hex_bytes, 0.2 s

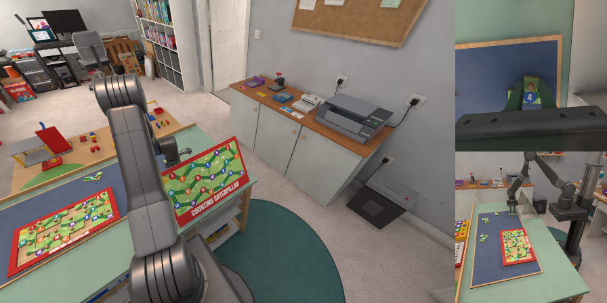R -267 751 602, 0 100 0, 61 0 -79, 25. Base. Head -38 44. Camera 1544, 0 69 73, 100 0 0

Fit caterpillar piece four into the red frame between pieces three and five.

7FE801806800800800FF3800800800800800
